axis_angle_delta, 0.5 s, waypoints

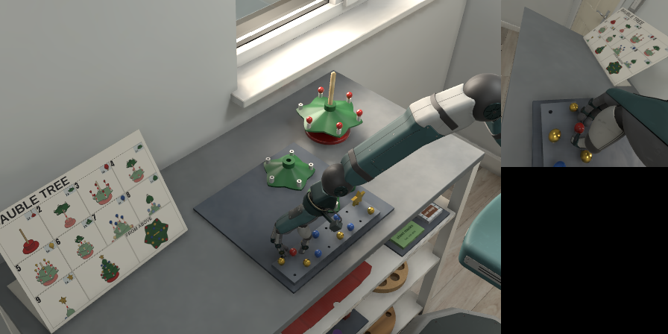R 437 458 38, -14 0 -99, 75 65 -10, 25, tips 15 27 124, 24 67 126, 6 67 125. Camera -146 1190 1195, 52 -52 -68, -71 -71 0

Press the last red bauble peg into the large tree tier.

position: -0.1 0.0 -0.1; rotation: 0.52 -0.70 -0.49 0.2; gripper: 1.6; thumb: 0.0 0.5 0.0; index: 0.0 -0.6 -0.1; middle: 0.1 -0.4 0.0
